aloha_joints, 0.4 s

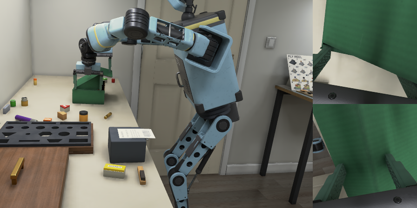R joints 108 11 -80 78 88 -100 -27, 517 -21 154, -6 0 -100, 100 7 -6, 68. L joints 129 20 -126 79 119 -59 -40, 572 118 91, 2 -14 -99, -100 -7 -1, 110. Torso joints 448. Base. Camera 397 1507 434, -12 -95 -28, -99 10 9
[2.251, 0.352, -2.194, 1.386, 2.076, -1.027, -0.697, 1.00, 1.891, 0.197, -1.400, 1.368, 1.543, -1.740, -0.468, 0.61, 0.448, 0.000, 0.000, 0.000]

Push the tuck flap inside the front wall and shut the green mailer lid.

[2.211, 0.336, -2.194, 1.363, 2.057, -1.006, -0.695, 1.00, 1.890, 0.195, -1.400, 1.360, 1.542, -1.739, -0.475, 0.61, 0.448, 0.000, 0.000, 0.000]
